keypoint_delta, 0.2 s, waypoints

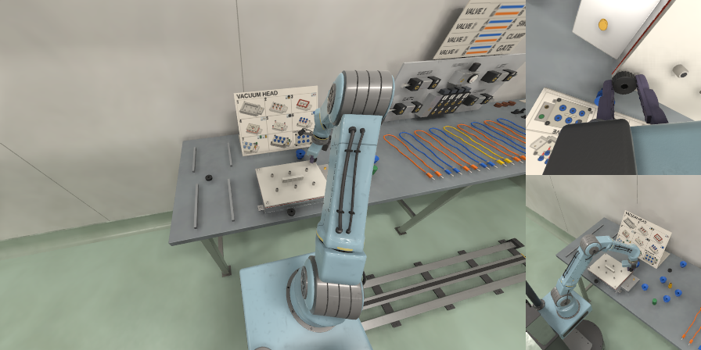R 237 544 596, 0 100 1, -53 0 -85, 29. Base. Camera 624, 0 75 66, 100 0 0

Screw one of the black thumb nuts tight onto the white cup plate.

R504502495509500481491500521 B500500500
